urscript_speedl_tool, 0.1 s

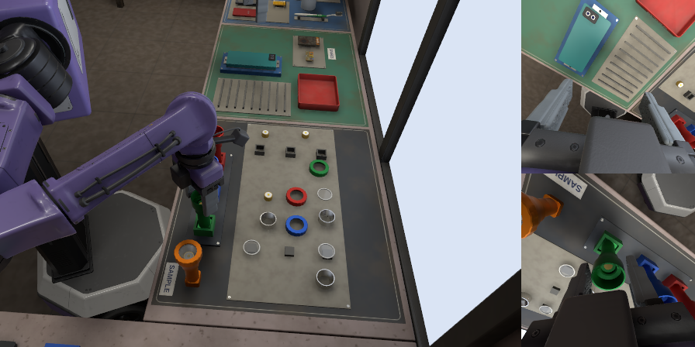R -90 613 462, 0 100 0, -66 0 76, 49. L 5 491 1020, 0 100 0, 35 0 -94, 94. Base. Camera 722, 3 75 66, 100 -4 0

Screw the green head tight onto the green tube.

speedl(in_tool([0.001, 0.000, -0.005, 0.02, -0.04, -2.00]), a=5) # right
rq_move(122) # right
speedl(in_tool([0.000, 0.000, 0.000, 0.00, 0.00, 0.00]), a=5) # left
rq_move(0) # left
set_base([0.000, 0.000, 0.00])
